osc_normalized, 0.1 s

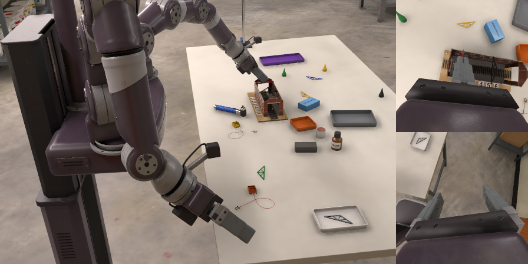R 301 -436 1059, 67 5 -74, 41 -85 32, 94. L 492 637 889, 65 5 -76, 7 -100 0, 1. Base. Camera 272 -1141 1660, -3 87 -49, 100 0 -6

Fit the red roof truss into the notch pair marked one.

[0.000, 0.000, 0.000, 0.000, 0.000, 0.000, -1.00, 0.000, 0.000, 0.000, 0.000, 0.000, 0.000, 0.99, 0.000, 0.000, 0.000]
